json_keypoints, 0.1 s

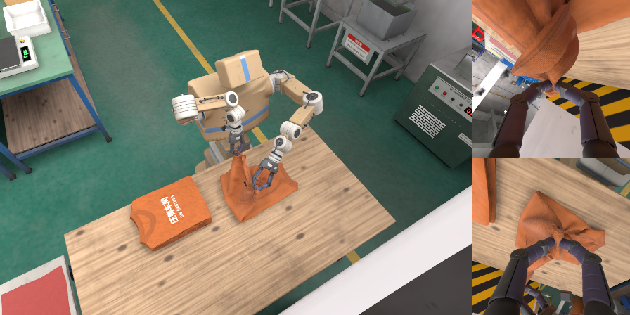R 300 -123 1013, 21 -5 -98, -37 92 -13, 3, tips 0 -1 145, 0 18 145. L 515 -131 1013, 37 -74 -56, 55 66 -51, 0, tips 0 11 145, 0 -6 146. Base. Camera 1004 -504 2178, -49 26 -83, 46 89 1
{"right": {"points": [275.5, -116.6, 1130.3, 304.6, -133.3, 1014.5, 296.3, -112.5, 1011.6], "thumb": [0.0, -1.4, 145.0], "index": [0.0, 17.8, 145.0]}, "left": {"points": [470.9, -41.7, 1079.6, 520.5, -124.3, 1007.4, 509.6, -137.5, 1017.7], "thumb": [0.0, 10.5, 145.1], "index": [0.0, -5.7, 145.9]}, "base": [0.0, 0.0, 0.000]}

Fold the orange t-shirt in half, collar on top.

{"right": {"points": [275.3, -115.9, 1130.5, 304.2, -131.8, 1014.6, 296.6, -112.9, 1011.9], "thumb": [0.0, 28.4, 122.2], "index": [0.0, -26.9, 116.3]}, "left": {"points": [470.8, -41.1, 1079.6, 520.5, -123.8, 1007.5, 509.5, -137.0, 1017.8], "thumb": [0.0, -21.0, 125.0], "index": [0.0, 37.3, 110.2]}, "base": [0.0, 39.5, 0.000]}
